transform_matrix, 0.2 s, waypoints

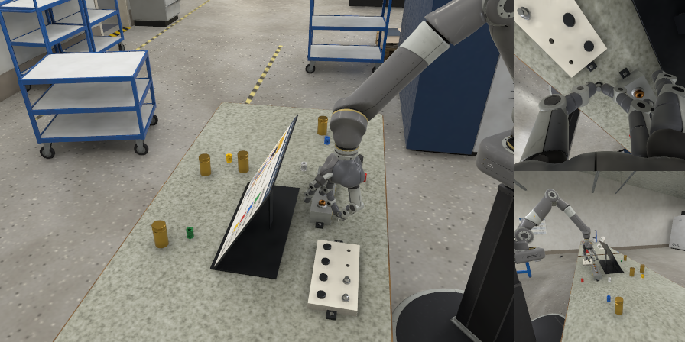R 539 -187 105, 1 0 -100, 16 -99 0, 7, tips 0 -17 175, 30 98 175, 0 13 177, -30 97 176. Base. Camera 1185 576 854, -39 -75 -54, -88 47 -2
matrix: 0.988 0.155 0.008 0.539 0.155 -0.988 0.000 -0.187 0.008 0.001 -1.000 0.105; gripper: 0.007; thumb: 0.000 -0.017 0.175; index: 0.030 0.098 0.175; middle: 0.000 0.013 0.177; ring: -0.030 0.097 0.176
base: 0.000 0.000 0.000

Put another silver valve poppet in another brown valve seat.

matrix: 0.986 0.164 0.000 0.517 0.164 -0.986 0.000 -0.230 0.000 0.000 -1.000 0.111; gripper: 0.000; thumb: 0.000 -0.010 0.173; index: 0.030 0.095 0.176; middle: 0.000 0.004 0.174
